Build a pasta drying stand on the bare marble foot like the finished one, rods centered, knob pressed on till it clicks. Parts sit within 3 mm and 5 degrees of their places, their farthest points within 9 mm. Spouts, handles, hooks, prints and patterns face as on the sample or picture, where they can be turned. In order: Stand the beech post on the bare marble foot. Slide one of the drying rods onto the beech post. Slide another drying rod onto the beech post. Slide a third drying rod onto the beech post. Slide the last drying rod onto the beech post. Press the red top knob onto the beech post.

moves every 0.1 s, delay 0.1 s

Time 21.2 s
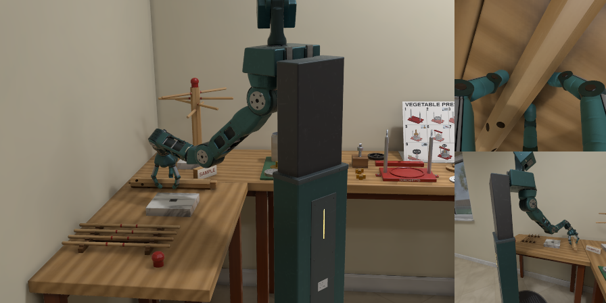C515 R433683815502599512483512402055t500460653i529517652m471517652e480633751

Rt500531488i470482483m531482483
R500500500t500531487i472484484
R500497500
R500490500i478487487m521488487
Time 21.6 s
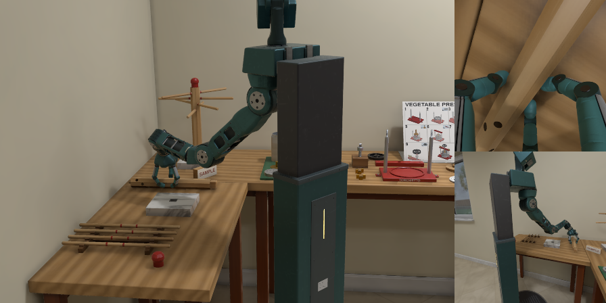C515 R433683815502599511483512402041t500459653i519511649m481511648e480633750

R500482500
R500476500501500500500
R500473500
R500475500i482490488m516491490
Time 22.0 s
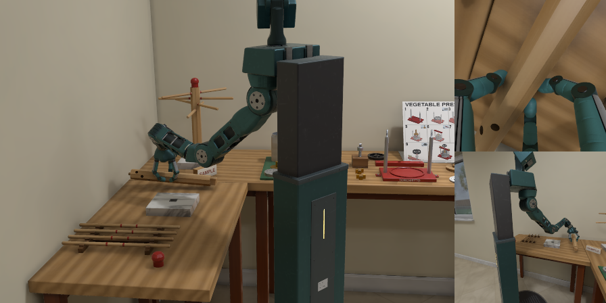C515 R433673816502599512483512402033t500456653i513508646m488507644e480632751

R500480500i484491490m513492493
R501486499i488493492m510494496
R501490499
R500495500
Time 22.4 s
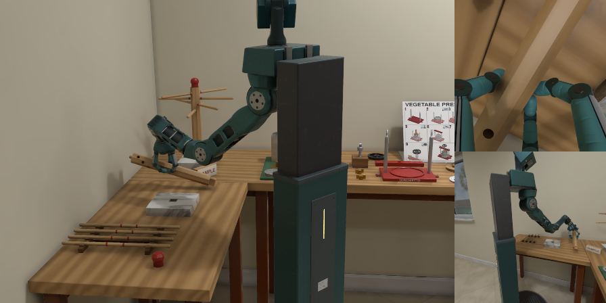C515 R433668815502599512483512402030t500455653i511506645m490506643e479631752

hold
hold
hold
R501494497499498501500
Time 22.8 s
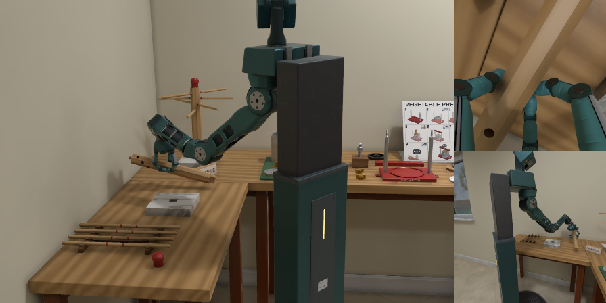C515 R433668816502599512483512402030t500455653i511506645m490506643e479631752

R501490493497496503500
R502485489495493506500
R503482486494490508500
R503479484493488509500
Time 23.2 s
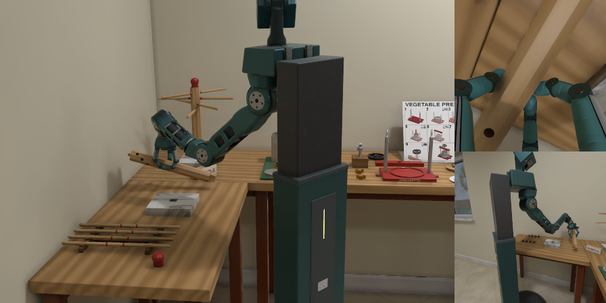C515 R434663811493600505492505400030t500455653i511506645m490506643e482634752

R503478483493487511500
R503479482493487512500
R504479482493486512500
R504479483494486512500
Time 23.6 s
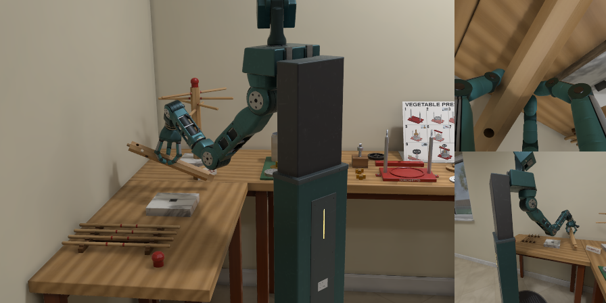C515 R435654803477597492511494401030t500455653i511506645m490506643e487637753

R504480483494487513500
R505481482494487513500
R505481482494487513500
R504481482494487513500
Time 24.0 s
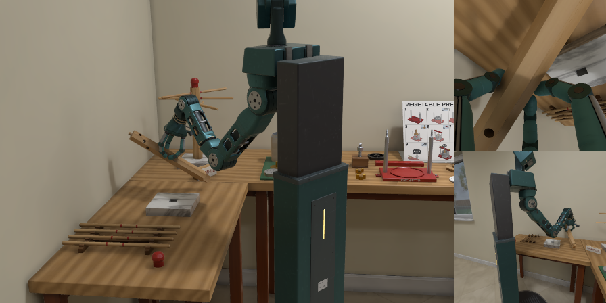C515 R436646796462590478532490406030t500455653i511506645m490506643e493639756

R504481482494487513500
R505481482494487513500
R505481481494487513500
R506482481494486513500
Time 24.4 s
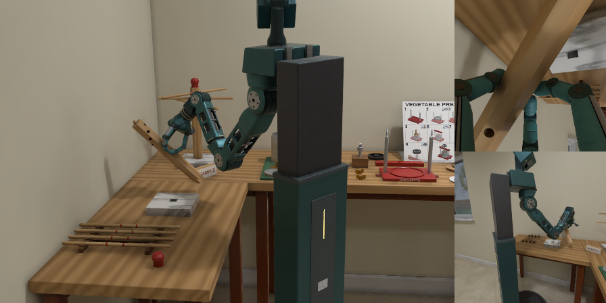C515 R438638787452579462551490415030t500455653i511506645m490506643e499640758

R506482480493486512500
R506481480493487512500
R506481479492487512500
R506482479492486512500
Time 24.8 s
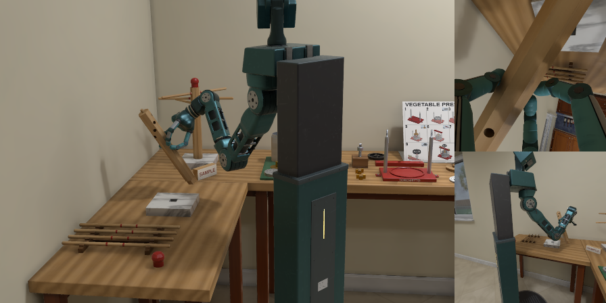C515 R441630778449565444569492428030t500455653i511506645m490506643e503641760

R506483479492486511500
R506484479492486511500
R506485479491486511500
R506488480490487510500
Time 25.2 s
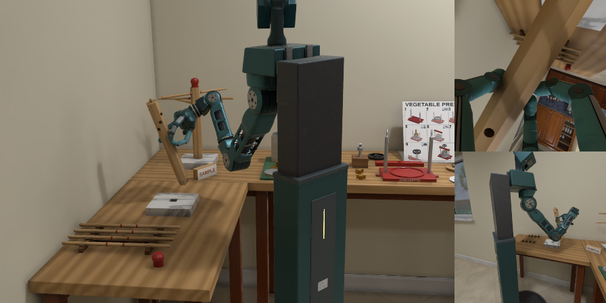C515 R443623769453549426583496444030t500455653i511506645m490506643e505641760

R506490480489487510500
R505494480489488510500
R505497481490488510500
R505504484491490508500
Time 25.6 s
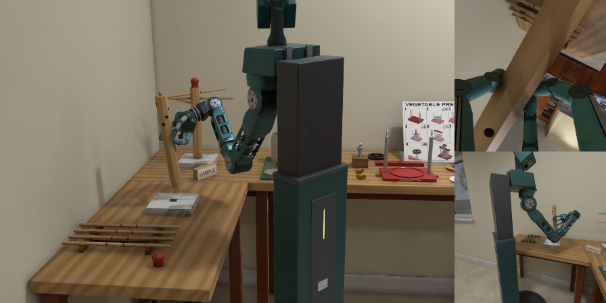C515 R447620759464528411593501463030t500455653i511506645m490506643e507644758

R504510488493493505500
R502513493496496503500
R501512497
R501508499
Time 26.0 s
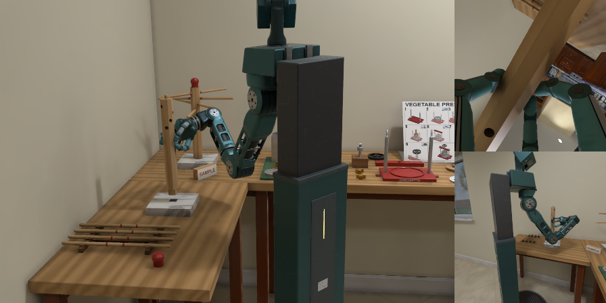C515 R447624756468522408594503467030t500455653i511506645m490506643e508647754

hold
hold
hold
R500500501
R501502502500500501500
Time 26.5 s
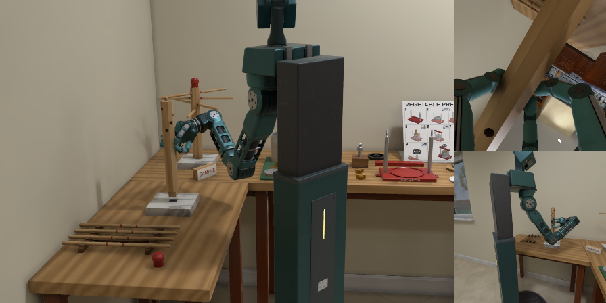C515 R448625756467522408594502467030t500455653i511506645m490506643e509647753

R501504502
R502505501501500501500
R501507501501500501500
R501508500
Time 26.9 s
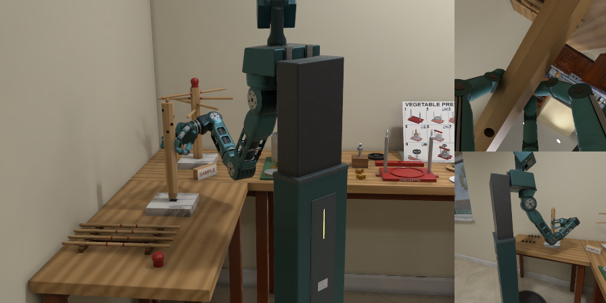C515 R448628757467522408594504467030t500455653i511506645m490506644e509648753

R500508500
R500508500
R500506500
R500506500
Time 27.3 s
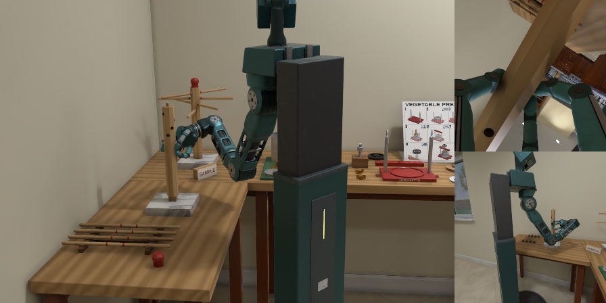C515 R448631757467522408594504467030t500455653i511506645m490506644e510648752

R500506500
R499506501
R499505501
hold
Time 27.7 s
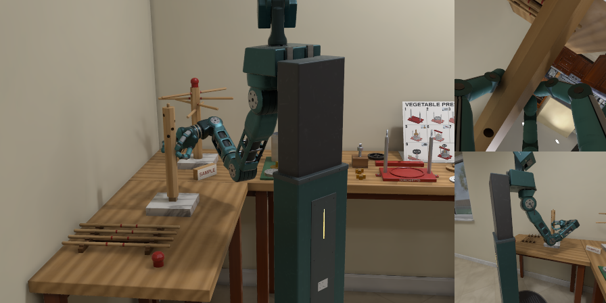C515 R448631757467521408594505467030t500455653i511506645m490506643e510649751

hold
R499506500
R499508500501501500500
R499511500
R499514500
R499515500
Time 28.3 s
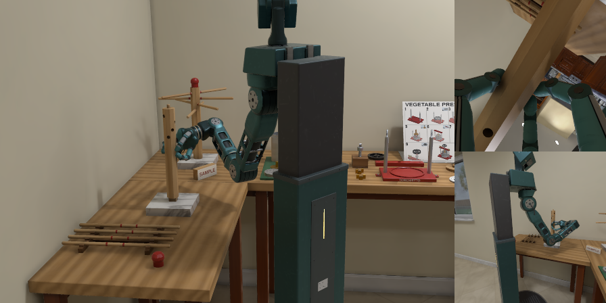C515 R448633757466521408594506466029t500455653i510506645m490506643e511650750

R498514501
R498511501
R499509501
hold
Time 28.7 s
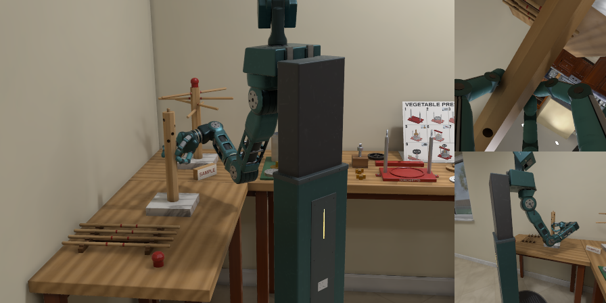C515 R448636757466521408594506466029t500454653i510506645m490506643e511650749

hold
R500504501
R499502501
R499500501
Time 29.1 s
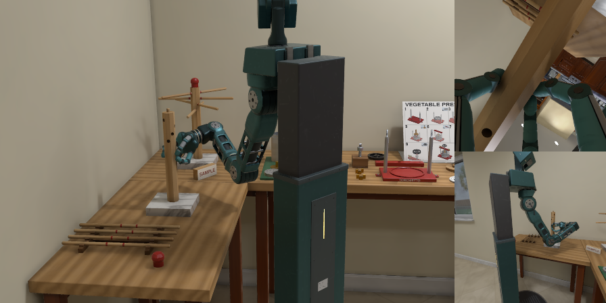C515 R448636757466522408594506466029t500454653i510506645m491505643e511650749

R500499500
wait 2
Rt500536488
Rt500528492i500500499m498501501
Rt500508498i520512507m478512508
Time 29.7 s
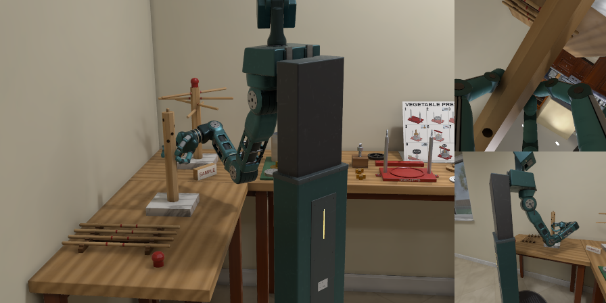C515 R448636757466522409594505466030t500454653i511506645m490506644e511650750

Rt500493500i535520508m464521509
Rt500490499i536521506m464521506
Rt500487500i525514501m479512501
Rt500495500i509505500m492504500
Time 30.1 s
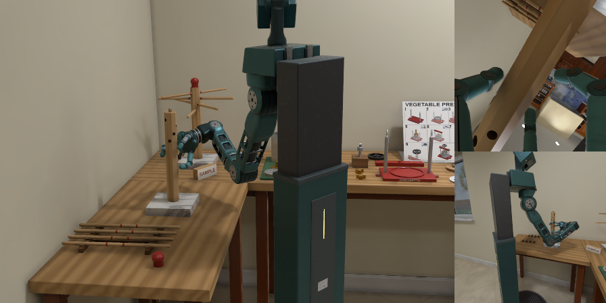C515 R448636757466522409594505466091t500446652i547527653m454527652e511650750

Ri501500500
R500500501t500501500i498499500
R501499504i498499500
R503498508
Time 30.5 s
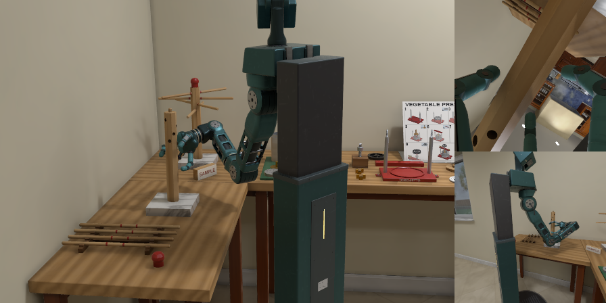C515 R448636758466522409594505466094t500445652i548528653m452528653e511650750

R505497513
R507497516
R507496517
R506496514
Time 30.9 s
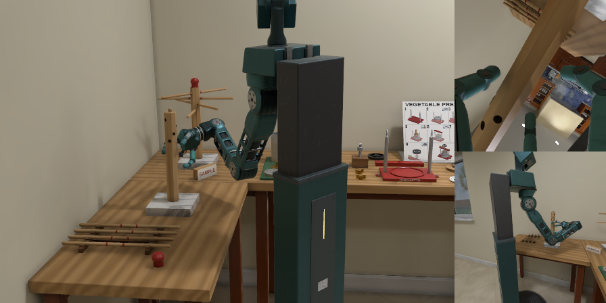C515 R450634764466522409594505466093t500445652i547527653m452528653e511647755

R504497511
R503499507
R502499503
hold
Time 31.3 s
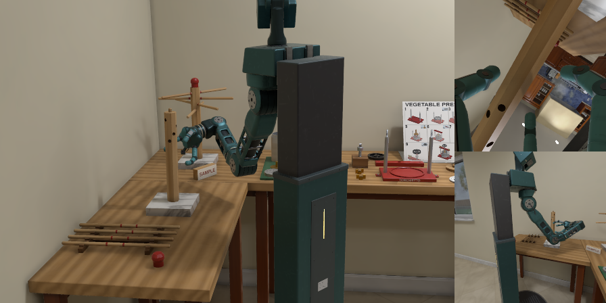C515 R452633767466522409594505466093t500445652i547527653m452528653e511646757

hold
R499500500
R500501500499500499500t500503500i498499500m502499500
R503502500498503498500t500508500i493496500m507496500
R507503499496507496500t500512500i490494500m510494500
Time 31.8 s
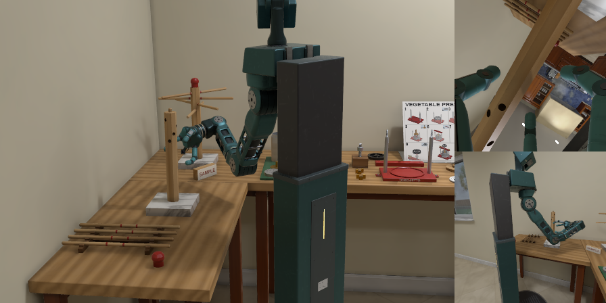C515 R452634767466522408594504466091t500447652i546527653m453527653e512646757

R512505497493511493500t500512500i490494500m510494500
R516507496491515491500t500512500i490494500m510494500
R518509494490517490500t500512500i489494500m511494500
R518509492489517489500t500512500i489494500m511494500
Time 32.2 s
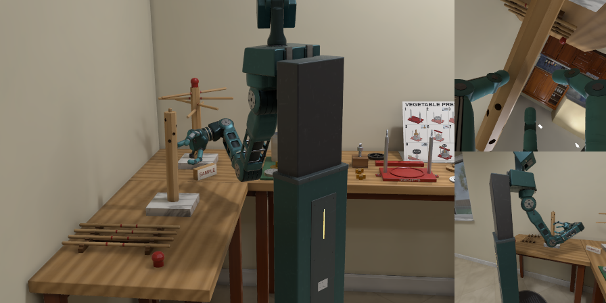C515 R457636766452517414586490450062t500463652i534520653m465520653e519652748

R516509489487517489500t500511500i489494500m511494500
R514509486486516489500t500504499i495497498m505497498
R512510483485515489500t500512495i484491493m516491493
R510510480485513488500t500502500i497498500m503498500
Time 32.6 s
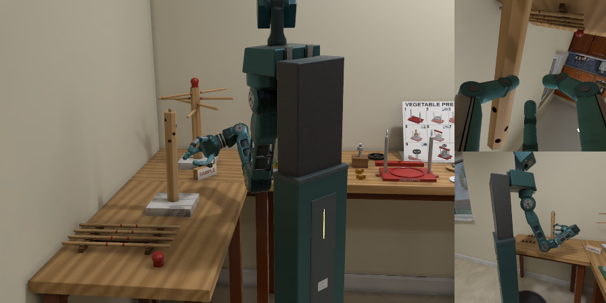C515 R463640762434512426567466435037t500474652i523513652m477513652e526658734

R506510476484512488500t500507498i491495497m509495497
R501510473482511489500t500496502i504503503m496503503
R496510469481509489500t500497502
R492510467480507489500
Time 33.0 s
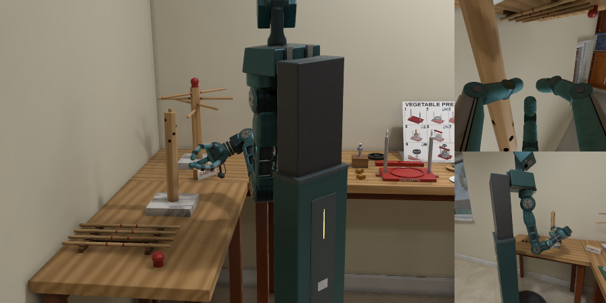C515 R465644752423507436547439436025t500478651i517510651m482510651e529661719

R488510466480505489500
R485510464479504489500
R482509464479503489500
R481508464479501489500
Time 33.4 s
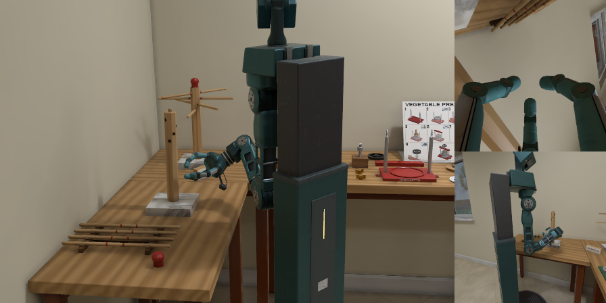C515 R460648737419503441530416455032t500476653i521512652m479512652e532661707

R480507464480500488500
R479507464480500487500
R478507463481501486500
R478506462481501485500
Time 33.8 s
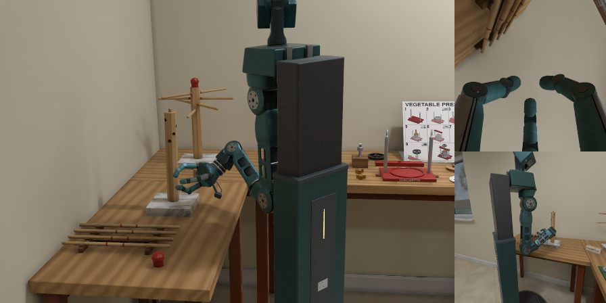C515 R450651719419501441510402485032t500476653i521512652m479512652e536661703

R478505461482501484500
R478505461483502484500
R479505460484503483500
R479504459485504482500
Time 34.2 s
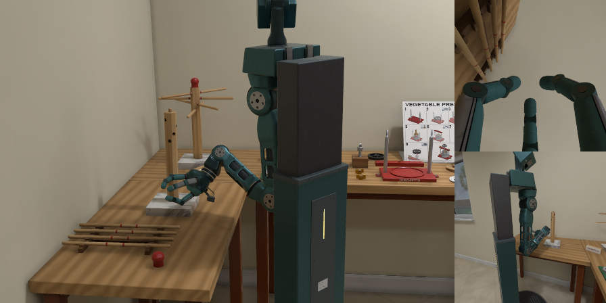C515 R443654704418506442488401507032t500476653i521512652m479512652e538661707

R479503459486506482500
R480503459488507482500
R481504458489508481500
R482503458490509481500
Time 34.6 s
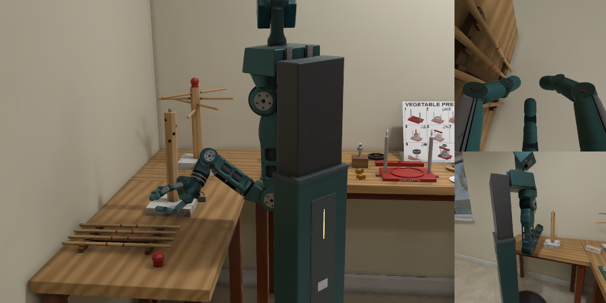C515 R434656684416520449461413529032t500476653i521512652m479512652e532662711

R482503458491510481500
R483504457492511481500
R483504456493512481500
R484505456494512481500
